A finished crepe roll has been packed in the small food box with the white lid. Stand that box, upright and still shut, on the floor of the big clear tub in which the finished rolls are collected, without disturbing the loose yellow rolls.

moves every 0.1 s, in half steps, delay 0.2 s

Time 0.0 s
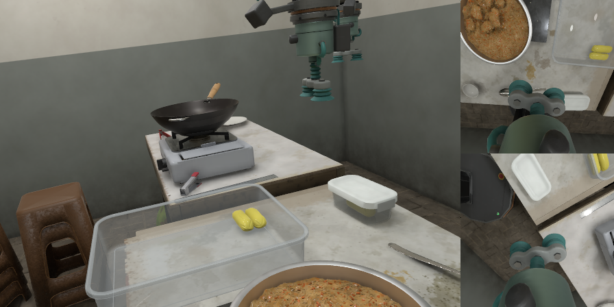C517 R573519485498600497400498498040e647461503 L529523381500600501486499599040e595460411

hold
Le508494492
Le521484481
Le529478473
Le531476471
L502498500e529480473
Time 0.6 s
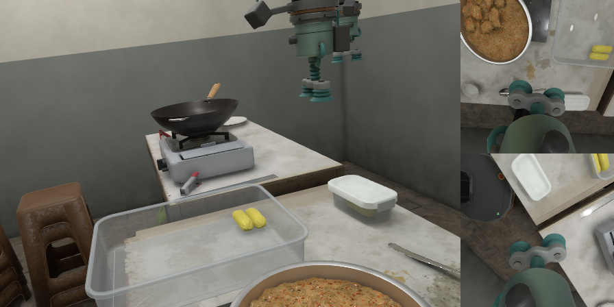C517 R572519485498600497400498498040e647461503 L529523381500600501486499599040e597458409

Le527482473
L502504504500500504500e524486487
L508514512498498510500e521494525
L515526526498498518500e522504565
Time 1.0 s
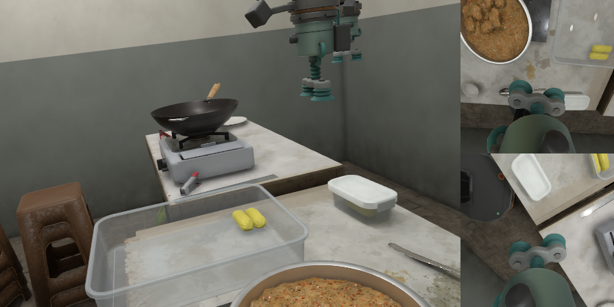C517 R572519485498600497400498498040e647461503 L529523381500600501486499599040e603454402

L523536543499498526500e534508587
L531544555501496532500
L536550563505496534500e564506576
L540552569509496534500e573496540
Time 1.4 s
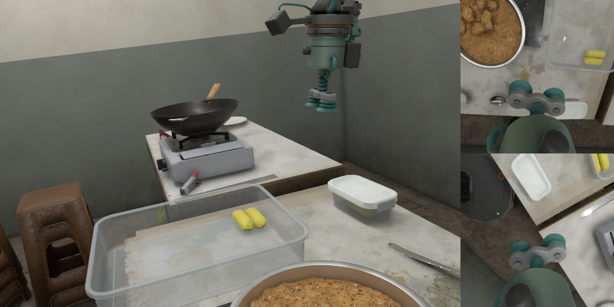C517 R572519485499600497400499498040e647460503 L532528386488599501485498599040e609454413

L544554575511494530500e576486510
L546552579513494524500e564482490
L546552581516496516500e544488487
L546552583518496506500e526492491
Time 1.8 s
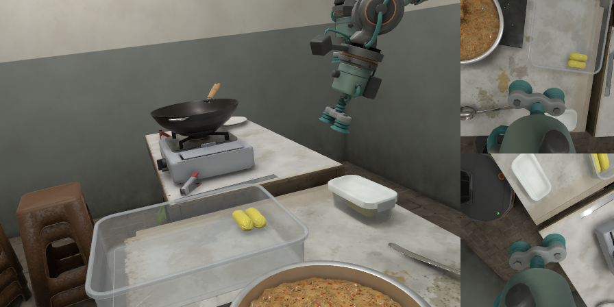C517 R573519485498600497400498498040e647461503 L542541404461592506482487597040e624453423

L546550583518496498500e512494488
L548552583516496492500e498496488
L548552583512496486500e482496484
L546554583507496478500e465496477
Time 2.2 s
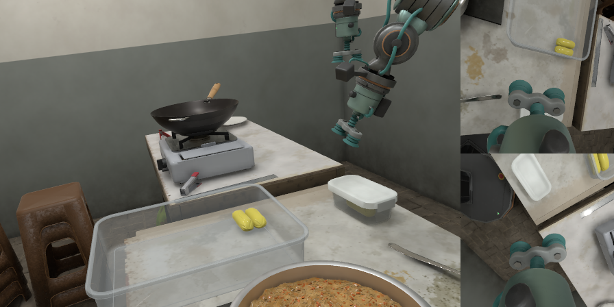C517 R572519485499600497400498498040e647461503 L552552422457589515479474594040e630452421

L544556581501496472500e447502479
L542558577497494470500e438512496
L538562569491494468500e435524520
L532562559485496468500e429532530
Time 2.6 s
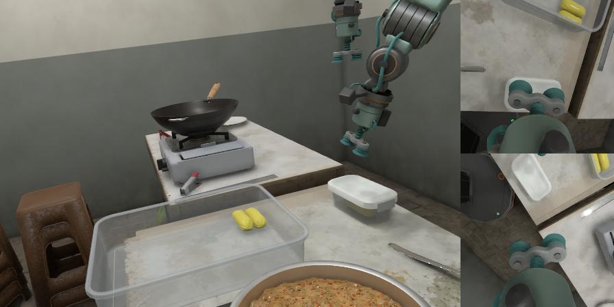C517 R572519484498600497400498498040e647461503 L562564439472595517472476593040e624451418

L525562545483496472500e435538538
L517556528485496478500
L510544514488498484500
L504526506492500490500
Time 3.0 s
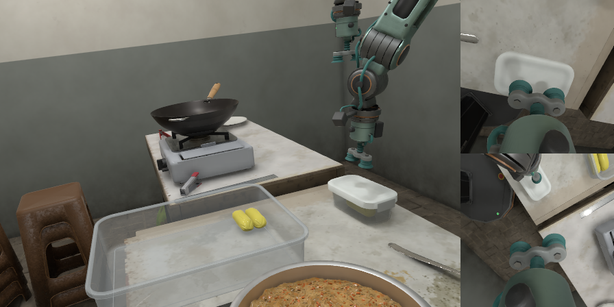C517 R572519485498600497400498498040e647460503 L568578451493600505465493593040e609458424

L502512500
hold
hold
hold
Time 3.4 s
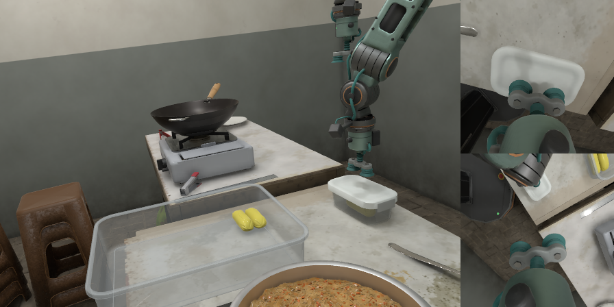C517 R572519485498600497400498498040e647461503 L569583452500600500464500593040e604463429

L500508500500500500460e488504498
L500520502e476510495
L502530502e468516497
L502534500500498500500e470520503
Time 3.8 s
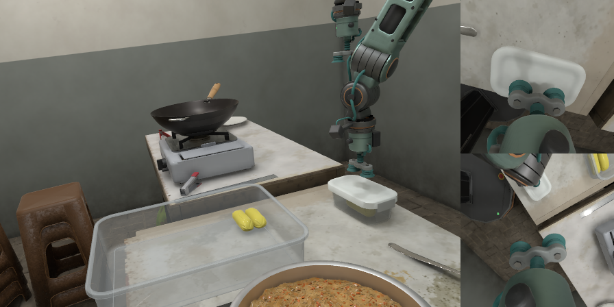C517 R573519485498600497400498498040e647460503 L569584452500600500464500593040e603463429

L502536500
L502534500
L500526502
L500518500
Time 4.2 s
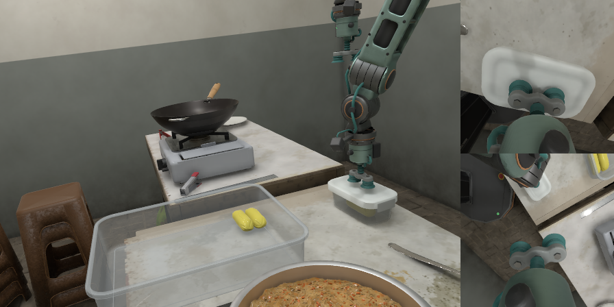C517 R572519485498600497400498498040e647461503 L569592452500600500463500593000e597467430

L500508500
hold
hold
L500488500
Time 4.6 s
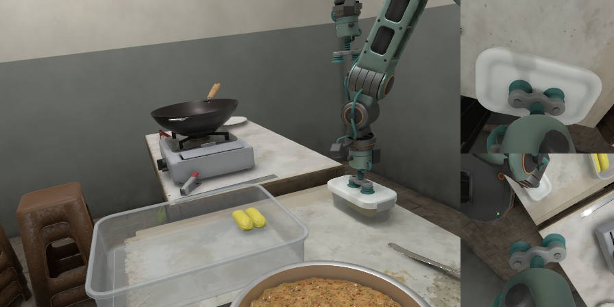C517 R573519485498600497400498498040e647460503 L569594452500600500463500593000e595470432

L496466498
L484440494
L472422489
L452418485
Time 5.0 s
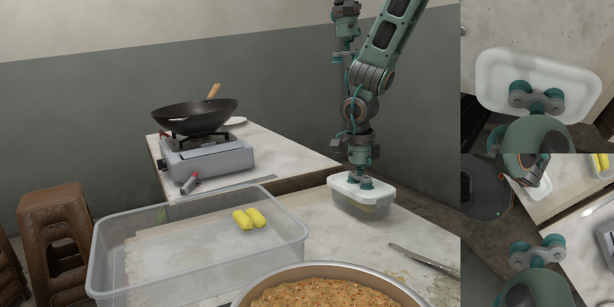C517 R572519485499600497400498498040e647461503 L569591452500600500463500593000e596468430

L435424478
L421434474
L411444472
L407458470
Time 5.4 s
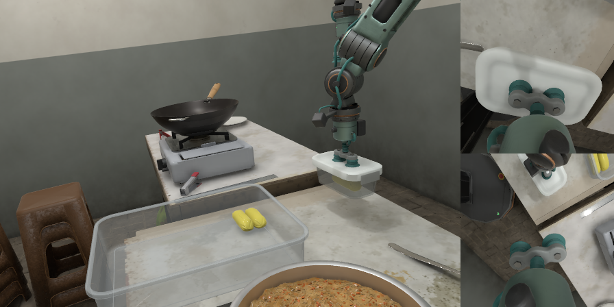C517 R573519485498600497400498498040e647461503 L557573448500600500463500593000e601460421

L403466469
L401476469
L399482467
L401490467
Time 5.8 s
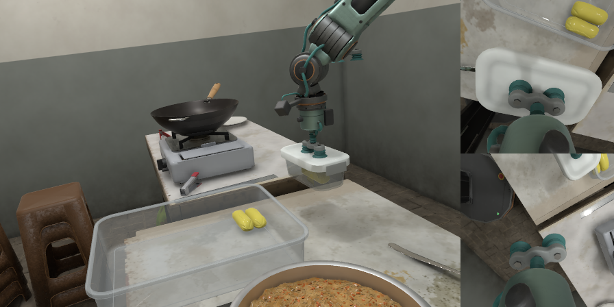C517 R573519485498600497400498498040e647461503 L537564441501600500463500593000e595461415

L399496467
L397504467
L401510467
L401518469
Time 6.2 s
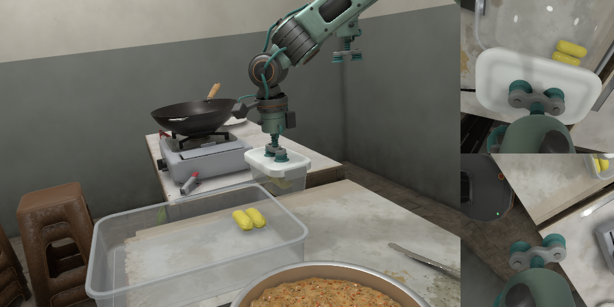C517 R573519485498600497400498498040e647461503 L515563434501600500463500593000e584469413

L403524469
L403536469
L407546470
L415558474
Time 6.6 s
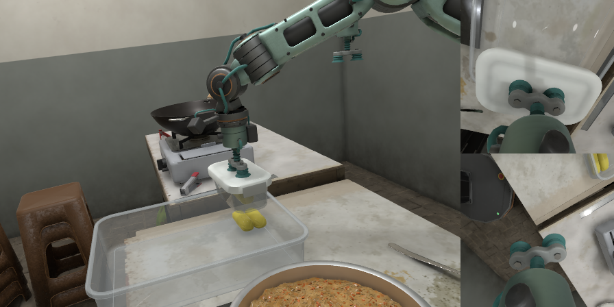C517 R573519485498600497400498498040e647461503 L494567427501600499463501593000e570483410

L427568478
L444576483
L462576489
L480562495
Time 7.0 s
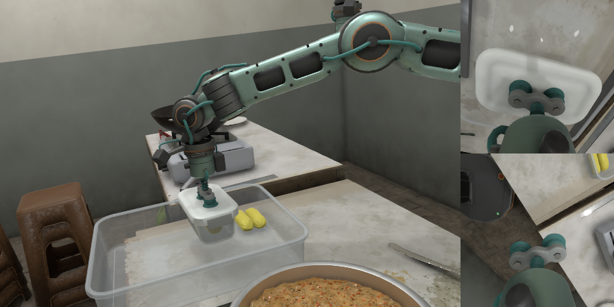C517 R572519485498600497400498498040e647461503 L476580421501600499464501593000e556507407

L492544500
L498530500
L500518502
L500510502502500500500
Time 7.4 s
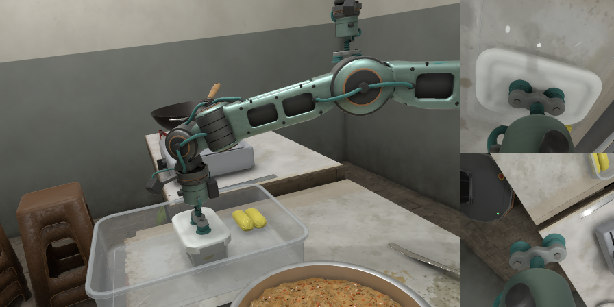C517 R572519485498600497400498498040e647461503 L472592420500600499464501593000e552524405

hold
L500504500
hold
L500506500500498500530
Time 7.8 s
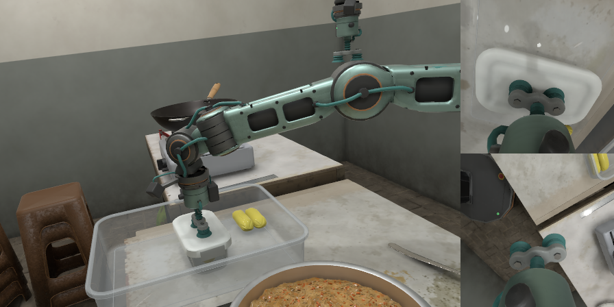C517 R573519485498600497400498498040e647461503 L472594420500600499464501593000e552526405

hold
hold
hold
hold
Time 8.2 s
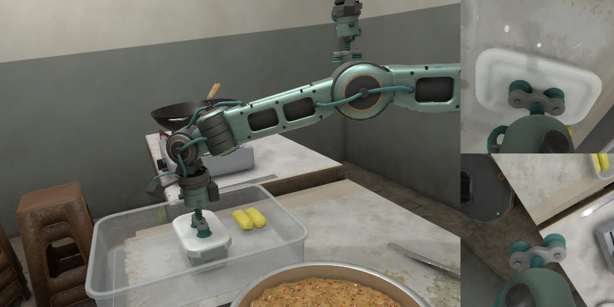C517 R573519485498600497400498498040e647461503 L473594420500600499463501593040e552526405

hold
L500496500
L500482500502500502500
L500466500502500506500
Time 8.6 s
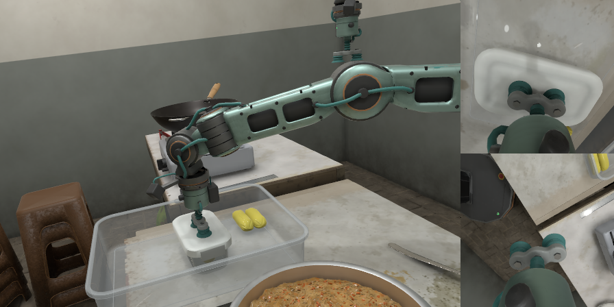C517 R573519485498600497400498498040e647461503 L472594420500600499463501593040e552526405

L504450500502500516500
L506440500503500526500
L512432498505500530500
L514432496505500532500e546386497
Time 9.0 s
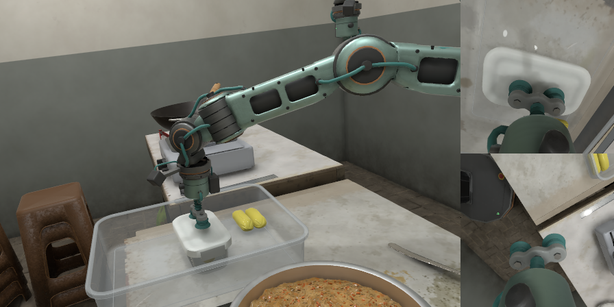C517 R572519484499600497400499498040e647461503 L473587420492600501463496593040e554515406

L518434496505500532500e550396493
L524436495505502532500
L530440493505500534500
L532446495505500532500
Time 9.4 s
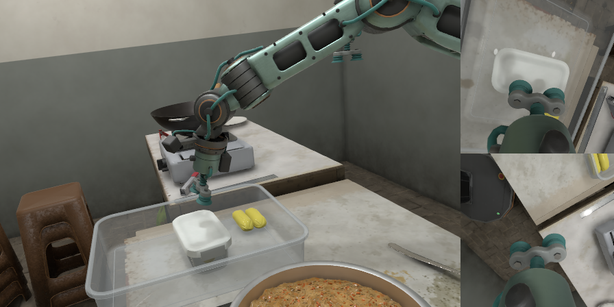C517 R572519484499600497400499498040e647460503 L476572419468595506466483592040e563491406

L530456495505500526500
L524470495504500518500
L514484496502500510500
hold
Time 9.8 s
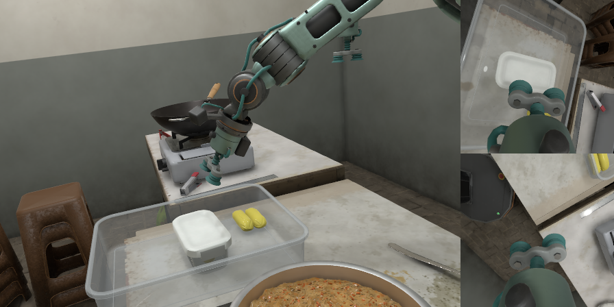C517 R573519485498600497400498498040e647460503 L483562418448585509471472592040e575475405

hold
hold
hold
hold
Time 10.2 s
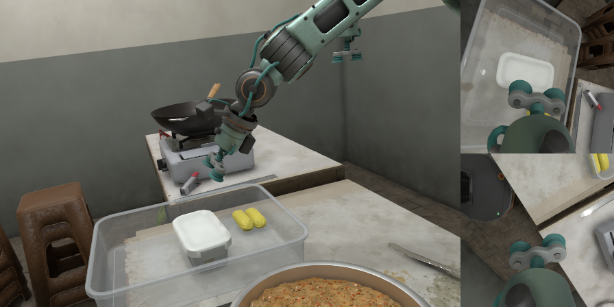C517 R572519485498600497400498498040e647460503 L484560418446584510472471591040e577472405

hold
hold
hold
hold
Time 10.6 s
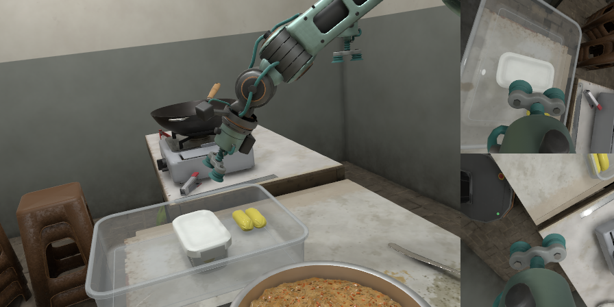C517 R572519485498600497400498498040e647460503 L484560418446584510472471591040e577472405

hold
hold
hold
hold
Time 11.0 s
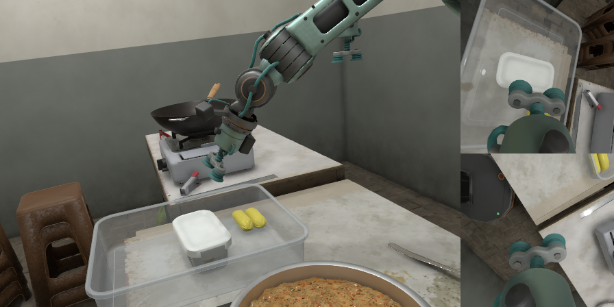C517 R572519485498600497400498498040e647460503 L484560418446584510472471591040e577472405

done
